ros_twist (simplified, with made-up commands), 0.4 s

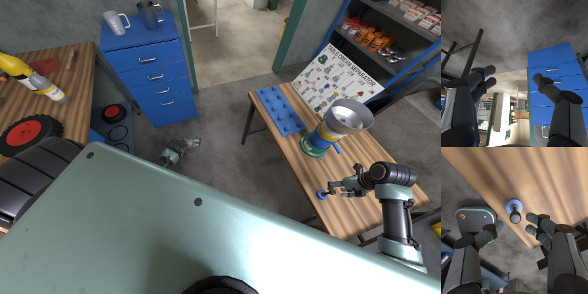R 412 -406 126, 0 -3 -100, 9 -100 3, 37, tips 0 -27 145, 12 27 147, -12 26 147. L 448 346 16, 58 16 -80, -26 97 0, 63, tips 0 41 146, 12 -39 147, -12 -39 147. Base. Camera 111 23 784, 42 17 -89, 37 -93 0

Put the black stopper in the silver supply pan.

right_twist: {linear: {x: 0.002, y: 0.000, z: -0.052}, angular: {x: 0.00, y: 0.00, z: 0.00}}
right_gripper: {position: 0.017}
right_thumb: {thumb_x: 0.000, thumb_y: 0.026, thumb_z: -0.005}
right_index: {index_x: 0.000, index_y: -0.023, index_z: -0.004}
right_middle: {middle_x: 0.000, middle_y: -0.024, middle_z: -0.004}
left_twist: {linear: {x: 0.000, y: 0.000, z: 0.000}, angular: {x: 0.00, y: 0.00, z: 0.00}}
left_gripper: {position: 0.063}
left_thumb: {thumb_x: 0.000, thumb_y: 0.000, thumb_z: 0.000}
left_index: {index_x: 0.000, index_y: 0.000, index_z: 0.000}
left_middle: {middle_x: 0.000, middle_y: 0.000, middle_z: 0.000}
cmd_vel: {linear: {x: 0.000, y: 0.000}, angular: {z: 0.000}}
